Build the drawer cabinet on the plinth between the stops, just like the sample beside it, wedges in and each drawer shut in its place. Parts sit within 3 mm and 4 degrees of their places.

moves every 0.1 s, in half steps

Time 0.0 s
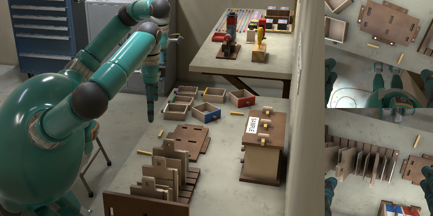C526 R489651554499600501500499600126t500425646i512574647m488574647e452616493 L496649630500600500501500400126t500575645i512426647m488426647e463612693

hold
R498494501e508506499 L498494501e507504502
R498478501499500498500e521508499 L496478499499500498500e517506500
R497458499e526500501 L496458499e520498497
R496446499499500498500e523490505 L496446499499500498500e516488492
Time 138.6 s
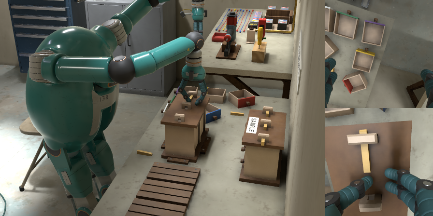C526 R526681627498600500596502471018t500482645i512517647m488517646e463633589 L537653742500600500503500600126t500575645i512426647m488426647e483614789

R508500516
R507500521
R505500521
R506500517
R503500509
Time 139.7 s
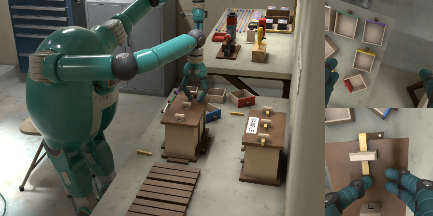C526 R528679631499600500596501471019t500481645i512517647m488517646e465632594 L538654741500600500503500600122t500570646i512431647m488431647e484614789

R487462475502496499500t500491500i500509500m500509500e487474475 L529542449498504501500t500489500i500511500m500511500
R473458459502488499500t500483500i500518500m500517500 L539560431498506501500t500491500i500511500m500511500
R455456438500482500500t500476500i500524500m500524500 L547572417497506499500t500493500i500511500m500511500
R435464419498478501500t500474500i500527500m500527500 L550580412497506499500t500494500i500511500m500511500
R423470408500476500500t500474500i500527500m500528500e432472399 L550580414497506499500t500494500i500511500m500511500
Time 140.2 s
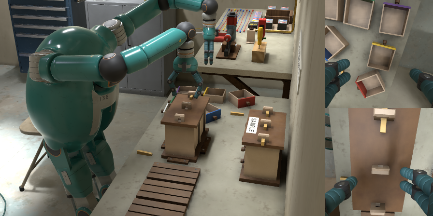C526 R516668616500600500599500485075t500453646i512545647m488545647e457627579 L550673720499600498508502600091t500557646i512449647m488449647e498616777

R416480407501476502500t500481500e420472401 L550578414497506499500t500494500i500511500m500511500
R410484409501478502500e415486409 L552580414496506499500t500493500i500511500m500511500
R411488411501480502500t500496500i500504499 L553580415496506499500t500492500i500511500m500511500
R411488411501482502500 L553580415497506499500t500491500i500512500m500512500
R411490411499482503500 L552580414497506499500t500491500i500512500m500512500e546542409
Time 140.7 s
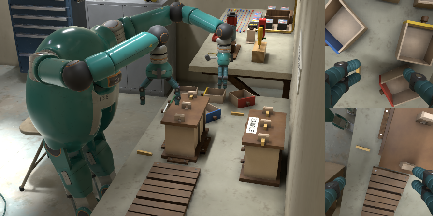C526 R495665593500600501600500503103t500439646i512560647m488560647e433623554 L563693700499600496513504599066t500547646i512464647m488464647e514625756

R411490411499482503500 L553574415497506497500t500491500i500512500m500512500e539542406
R409490411501480502500 L552566418t500490500i500513500m500513500
R409488411500480500500 L541558437499504498500t500489499i500506499m500506499
R411490411500480500500 L525552462t500488499i500506499m500506499
R412488413501478502500 L512534485t500487500i500504500m500504500
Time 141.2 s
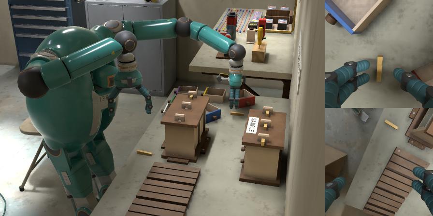C526 R467661566500600501597499524104t500439646i512560646m488560647e403623542 L575712681499600495518505598033t500529645i512479646m488479646e521637733

R412486413499476503500 L505514496497500499500t500497500i500501500m500501500
R414484412499472503500e393478504 Lt500493498i500507498m500507498
R414482412500470500500 Lt500496500i500501500m500501500
R417478415500468500500 Lt500493498i500504499m500504499
R422476417500464500500 Lt500486495i500509497m500509497
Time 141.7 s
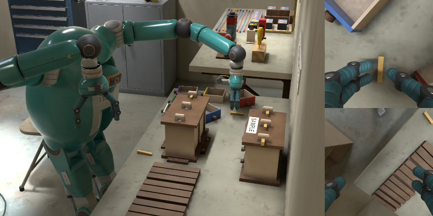C526 R444656542500600500587499549104t500439646i512560646m488560647e374618543 L575712681499600494518506598019t500519644i512484646m488484646e522638733

R435480432499468503500 Lt500499500i500500501m500500501
R453486451499476503500 Lt500503503i500496502m500496502
R473490471500484500500 Lt500506503
R490496489
Li500498500m500498500
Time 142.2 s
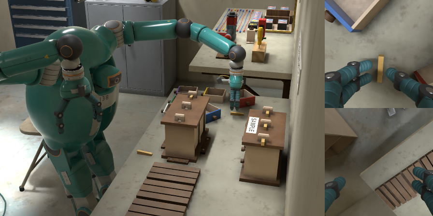C526 R435653532500600501578499563104t500439646i512560646m488560647e364616546 L575712681499600494518506598020t500520645i512482647m488482647e522638733

hold
hold
R500500500 L501514502
L499530503
L499536503
L501530502501500502500t500496500i500504500m500504500
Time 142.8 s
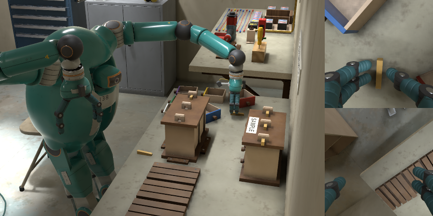C526 R435653532500600500578500563104t500439646i512560646m488560647e364616546 L575717681499600494518506598022t500520645i512481647m488481647e522641732

L501520502i500505500m500505500
L500510500t500496500i500505500m500505500
Lt500496500i500505500m500505500
Lt500496500i500505500m500505500
Lt500496500i500505500m500505500
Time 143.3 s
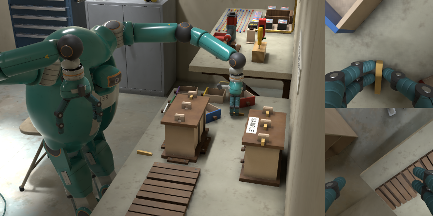C526 R435653532500600500578500562104t500439646i512560646m488560647e364616546 L575720681498600495517505598009t500514645i512488647m488488647e522643731

Lt500496501i500506500m500506500
Lt500496498i500504498m500504498
Lt500485492i500512494m500512494
L499500498t500475486i500519490m500519490
L495478493500498500500t500473484i500521489m500521489
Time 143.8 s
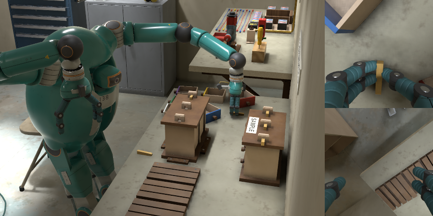C526 R435653532500600501578500563104t500439646i512560646m488560647e364616546 L575720681498600495518505598004t500512645i512491646m488490646e522643731

L492450484499494498500i500521489m500521489e498466501
L483424464499486498500e499452490
L474408444500478500500e497448480
L465406432501474502500e498450471
L463404426500470500500e496450465
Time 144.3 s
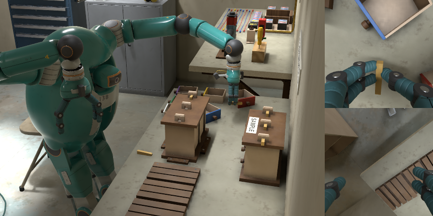C526 R435653532500600501578500562104t500439646i512560646m488560647e364616546 L570700670500600495502505600003t500511644i512490646m488490646e521631728

L457408420500464500500e492450458
L450414418498458501500e490452453
L442426414498452501500e486458450
L439434411500448500500e484460442
L431442408500442500500e479462435
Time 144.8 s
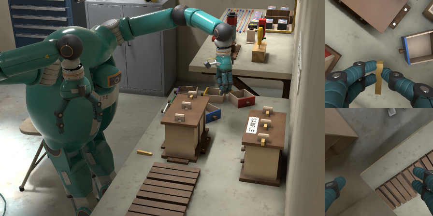C526 R435653532500600500578500562104t500439646i512560646m488560647e364616546 L556677646503600494462506592003t500511644i512490646m488490646e518618715

L429452406498438501500e476466432
L425452403497436499500e468464427
L424460406498434501500e464472417
L422464405497432499500e457474415
L420474407497430499500e450480414
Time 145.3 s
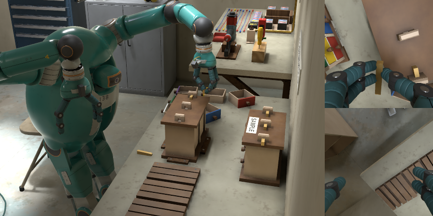C526 R435653532500600500578500562104t500439646i512560646m488560647e364616546 L536665620507600496416508554003t500511644i512490646m488490646e509610693

L423494421498434501500
L431512437498442501500
L444544461499452498500
L457564481499464498500
L475566494498478501500
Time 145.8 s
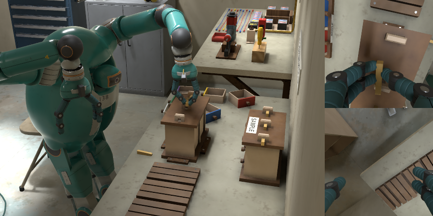C526 R435653532500600501578500563104t500439646i512560646m488560647e364616546 L518672606509600500401509508003t500511644i512490646m488490646e501611679

L490550497498490501500e506514498
L497528499
hold
hold
hold
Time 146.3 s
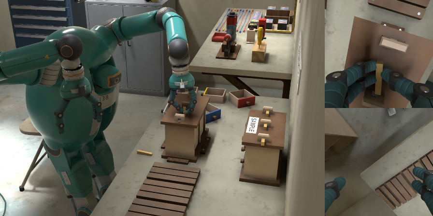C526 R435653532500600500578499563104t500439646i512560646m488560647e364616546 L517679605509600499400509503003t500511644i512490646m488490646e502613679

L503500501
L503502503
L506504506
L507506508501502497500
L505504507
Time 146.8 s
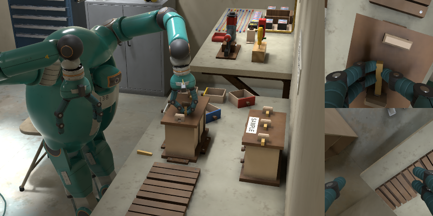C526 R435653532500600500578500562104t500439646i512560646m488560647e364616546 L518680606509600499401509504003t500511644i512490646m488490646e503613680

L502502506500500500500
L503500503
L503500503
L499500504500508500500
L498500507500514500500
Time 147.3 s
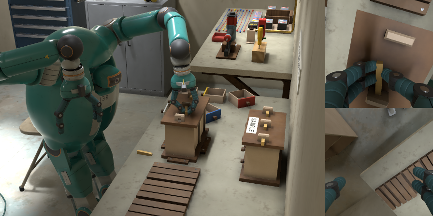C526 R435653532500600500578500562104t500439646i512560646m488560647e364616546 L518680607509600499401509506003t500511644i512490646m488491646e503613681

L498500505500510500500
L499500503500504500500
hold
hold
L496500501500514500500
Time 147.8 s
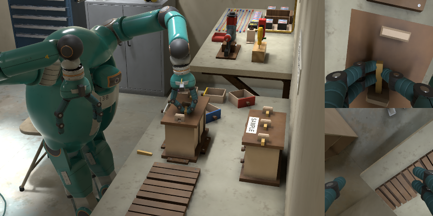C526 R435653532500600500578500562104t500439646i512560646m488560647e364616546 L518680608509600499401509511003t500511644i512490646m488491646e504613682

L492500507500526500500
L495502517500524500500
L501502521500516500500t500481490i500517492m500517492
L502502516500510500500t500493497i500506498m500506498
L501500510t500501500i500499500m500499500
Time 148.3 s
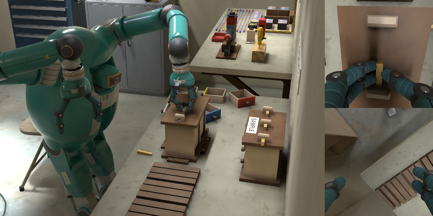C526 R435653532500600500578500563104t500439646i512560646m488560647e364616546 L517680612509600497404510528004t500512644i512490646m488490646e507612687

Lt500502500i500498500m500498500
L501500497501498502500t500503500i500497500m500497500
L498500482503498509500t500504500i500496500m500496500
L492500467506500517500
L491500463505500513500t500501500i500496500m500496500
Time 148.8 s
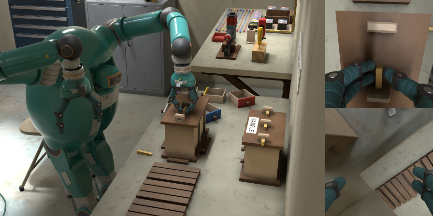C526 R435653533500600500578500562104t500439646i512560646m488560647e364616546 L517680610504600499404505528013t500516645i512486647m488486647e505615683

L498500469t500501501
L511500477t500501501
L522500484
L520500495t500501500e493502492
L511500507e502492506
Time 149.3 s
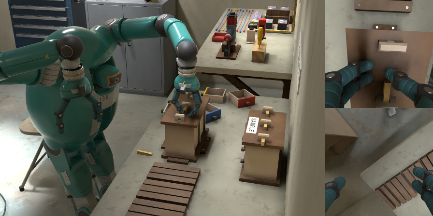C526 R435653532500600500578500563104t500439646i512560646m488560647e364616546 L519680603500600500404500528018t500518645i512483647m488483647e501619675

L509498518
L506500523
L507500521
L505500515
L503500508
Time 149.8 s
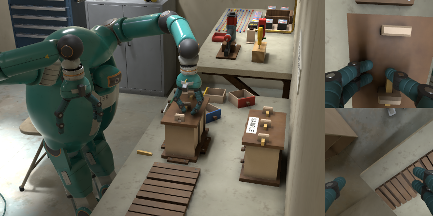C526 R435653533500600500578500563104t500439646i512560646m488560647e364616546 L521680608500600500404500528018t500518645i512483647m488483647e505617681

hold
hold
R510514516500494500500t500509500i500491500m500492500 L498482494
R521530535500486500500t500513500i500488500m500488500 L496464495500502500500t500504500i500496500m500496500
R532548554502480499500i500488500m500488500 L498454518500508500500t500513500i500487500m500487500
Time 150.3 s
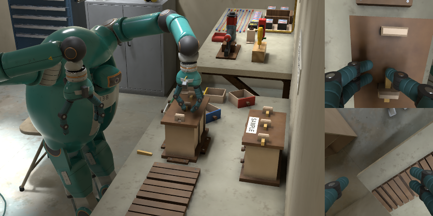C526 R437656536500600500575500566090t500446646i512553646m488553647e365616546 L521676608500600500404500528020t500519645i512482647m488482647e504615680

R540560571502478499500t500506500i500488500m500488500 L501454551501514502500t500520500i500480500m500480500
R546566581502476499500t500503500i500488500m500488500 L507456587500524500500t500525500i500475500m500475500e534458590
R548566583502478499500t500504500i500488500m500488500 L512464612500534500500t500526500i500473500m500473500e536460614
R547570585502480499500t500507500i500488500m500488500 L515474626501538502500t500523500i500476500m500476500e534472626
R547570585503480497500t500509500i500488500m500488500 L516480628501540502500i500484499m500484499
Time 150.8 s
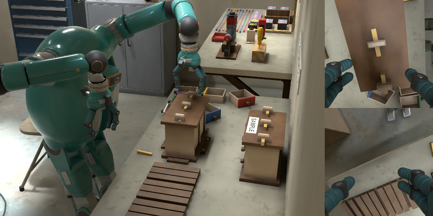C526 R449674557500600502560498580064t500455646i512535646m488536647e376622542 L523666632500600499414501551089t500554646i512448648m488448647e512606705

R547570583503482497500t500509500i500488500m500488500 L516486628501542502500
R547568583502484499500t500512500i500488500m500488500e576536488 L518484627502542499500
R547568585502484499500t500512500i500495500m500494500 L518486629502540499500
R549566584501482497500t500512500i500495500m500494500 L518486627503540501500e487502619
R548566583501482497500t500506500i500499500m500499500 L518488627503542501500e479506614
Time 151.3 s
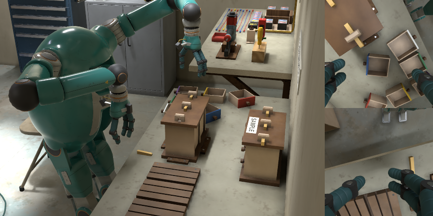C526 R462693581501600504545496589033t500472646i512522647m488522647e398634539 L527662667500600499440501580103t500560646i512440646m488440646e513606740

R550566580502482499500t500507498i500492498m500492498 L518486627503542501500e470510613
R549562578502484499500t500504500i500498500m500498500 L518484629500540500500e460512610
R544558569501486497500t500506498i500497499m500496499 L520486627500538500500e454514603
R529550545501490497500t500515495i500491497m500490497 L520486627502536499500e448512593
R514540521t500501500i500499500m500499500 L521486626503532501500
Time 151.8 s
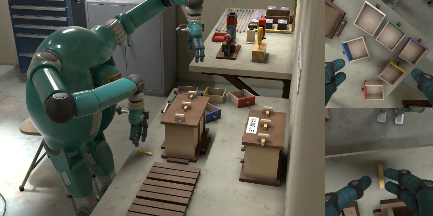C526 R474710600501600505533495594016t500483643i512516645m488515645e420647545 L531658702500600499473501596103t500560646i512440646m488440646e501609769

R506520504t500505499i500496499m500496499 L523484625502530499500
R500508500t500494503i500506502m500507502 L525488625502528499500
R500500500 L526486620502526499500
L525488612502522499500
L517490585502516499500
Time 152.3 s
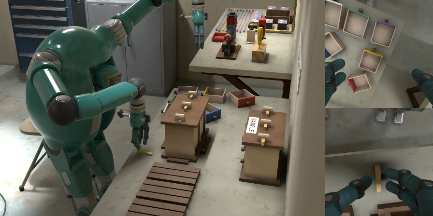C526 R474713601501600505532495594020t500481645i512518646m488518646e420649545 L537654732500600500495500600103t500561646i512440646m488440646e486613786

L512492557500512500500
L507496527
hold
hold
hold
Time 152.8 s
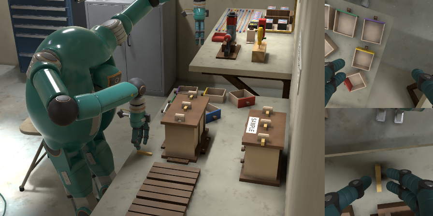C526 R474713600501600505532495594022t500480645i512519646m488519647e420649545 L539653743500600499503501600103t500561646i512440646m488440646e484614789

L500500500
hold
R500508500
R502522499
R502530499
R502532499501500502500
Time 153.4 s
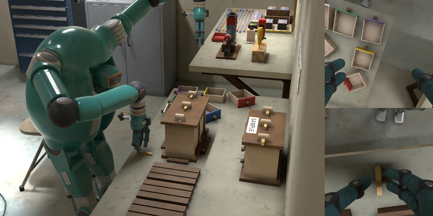C526 R475716600501600505532495594022t500480645i512519646m488519647e421651546 L539653743500600500502500600103t500561646i512440646m488440646e484614789

R503526501t500505500i500496500m500495500
R503514501
R500506500t500505500i500496500m500495500
Rt500505500i500496500m500495500
Rt500505500i500496500m500495500
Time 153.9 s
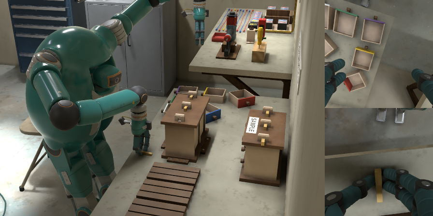C526 R475720600500600505532495594011t500486645i512515646m488513647e421653546 L539653743500600500502500600103t500561646i512440646m488440646e484614789

Rt500505500i500496500m500495500
Rt500499500i500495500m500499500
Rt500510495i500493497m500492496
Rt500521489i500485493m500484492
R500488500500496500500t500529483i500480490m500478489
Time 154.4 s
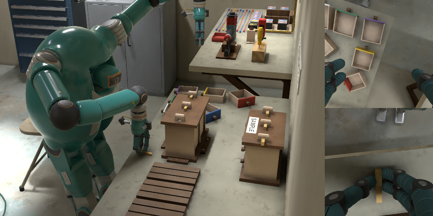C526 R475720600500600505532495594005t500489645i512511646m488510646e421653546 L539653743500600500502500600103t500561646i512440646m488440646e484614789

R496466501500492500500
R491440505500476500500i500480490m500478489
R481416513500452500500
R484402508500436500500
R496398495501430502500
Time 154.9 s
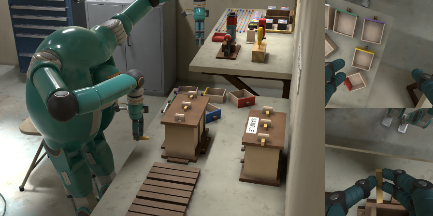C526 R472702602499600506500494600004t500490645i512511646m488510646e421643545 L539653743500600500502500600103t500561646i512440646m488440646e484614789

R511400477501426502500
R527404463501426502500
R540408452501426502500
R550414444501426502500
R561430444501424502500e528458520
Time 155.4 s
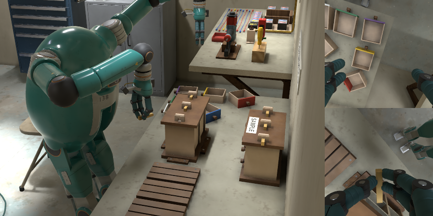C526 R480676591494600505437492577004t500490645i512511646m488510646e423632547 L539653743500600500502500600103t500561646i512440646m488440646e484614789

R571450449501424502500e535448526
R584474455500426500500e548462534
R595504464500428500500e565492540
R594524473500436500500e567512544
R581534482500450500500e560518542
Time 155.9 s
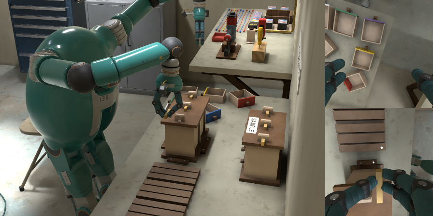C526 R500671581491600502404491526004t500490645i512511646m488510646e438626557 L539653743500600500502500600103t500561646i512440646m488440646e484614789

R555534489499466498500
R528540494499482498500
R509534497
R502518499499498498500
hold
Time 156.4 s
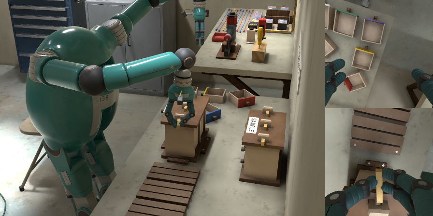C526 R510680578491600501401491505004t500490645i512511646m488510646e443630561 L539653743500600500502500600103t500561646i512440646m488440646e484614789

hold
hold
R501504504499498498500
R502506506497494499500
R503506508
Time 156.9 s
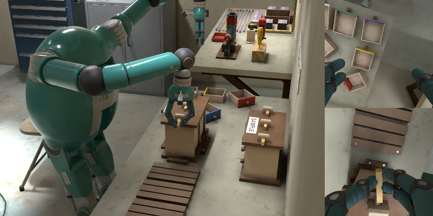C526 R510681579492600500400492503004t500490645i512511646m488510646e443630561 L539653743500600500502500600103t500561646i512440646m488440646e484614789

R503502508
R502500506
R503500503
R503500503500504500500
R499500504500512500500
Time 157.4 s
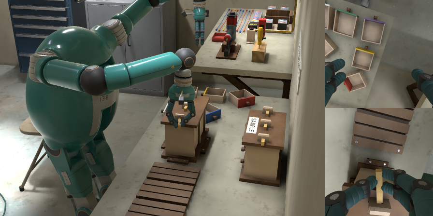C526 R511681581492600499400492503004t500490645i512511646m488510646e444631562 L539653743500600500502500600103t500561646i512440646m488440646e484614789

R496500506500512500500
hold
hold
hold
R494500502500514500500t500526485i500479489
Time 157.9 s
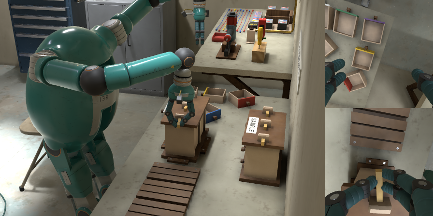C526 R510681581492600500401492508004t500490645i512511646m488510646e444631561 L539653743500600500502500600103t500561646i512440646m488440646e484614789

R492500507500526500500
R495502515500524500500
R499502522500518500500t500520489i500484492m500483492
R502502518t500507497i500494498m500494498
R501500510t500499500i500501500m500501500
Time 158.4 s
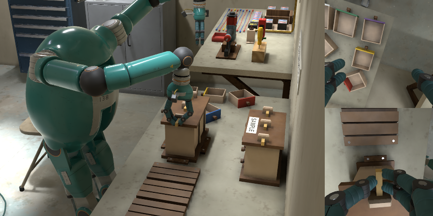C526 R510681585492600501404492526004t500489645i512511646m488510646e444631561 L539653743500600500502500600103t500561646i512440646m488440646e484614789

Rt500498500i500502500m500502500
R499500498501500497500t500497500i500503500m500503500
R494500483501504491500t500497500i500504500m500504500
R487498469499508485500t500495500i500504500m500505500
R484498467498504488500
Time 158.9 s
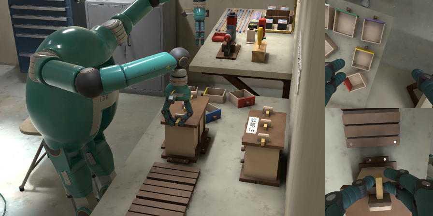C526 R509681582498600501404498529014t500484645i512516646m488515647e440631557 L539653743500600500502500600103t500561646i512440646m488440646e484614789

R484500472m500502500
R478502487e475494483
R474500499
R481498507
R494500513
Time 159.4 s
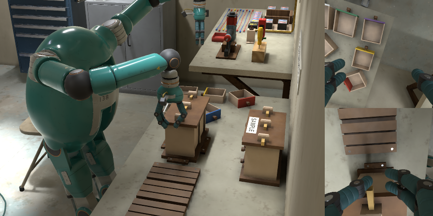C526 R503681579500600500404500529018t500482645i512517646m488517647e434630553 L539653743500600500502500600103t500561646i512440646m488440646e484614789

R502500518 L500500500
R507500521
R507500521
R504500518
hold
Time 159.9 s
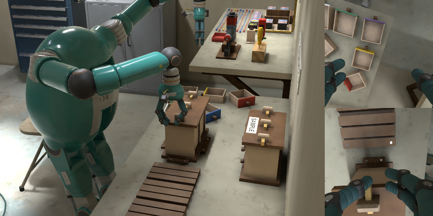C526 R504681584500600500404500529018t500482645i512517646m488517647e436631555 L539653743500600500502500600103t500561646i512440646m488440646e484614789

R501500502
hold
hold
R498484494500502500500
R495466491t500495500i500505500m500505500
R486460514501508497500t500487500i500513500m500513500
